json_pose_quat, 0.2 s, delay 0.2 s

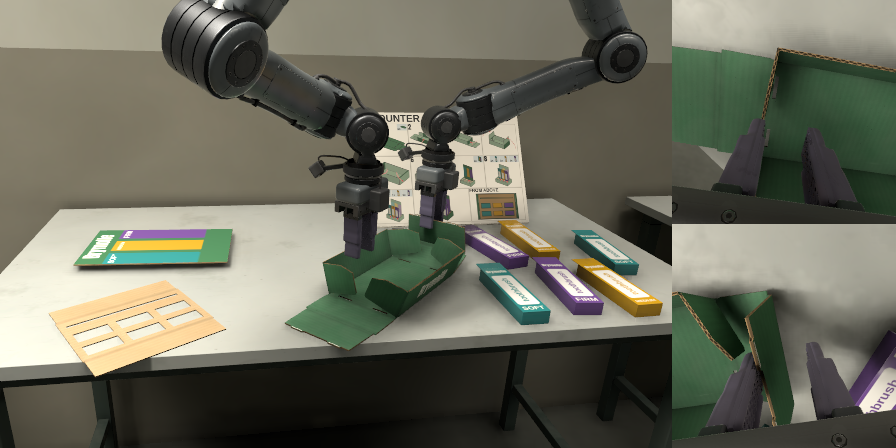R 154 -157 82, 0 0 -100, 8 -100 0, 40. L 135 126 106, 0 0 -100, 7 -100 0, 34. Base. Camera -410 855 481, 60 -72 -34, -76 -65 3
{"right": {"position": [0.154, -0.157, 0.082], "rotation": [0.002, -0.999, -0.038, 0.001], "gripper": 0.040}, "left": {"position": [0.135, 0.126, 0.106], "rotation": [0.002, 0.999, 0.033, 0.000], "gripper": 0.034}, "base": [0.000, 0.000, 0.000]}

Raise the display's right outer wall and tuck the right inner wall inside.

{"right": {"position": [0.154, -0.157, 0.098]}}
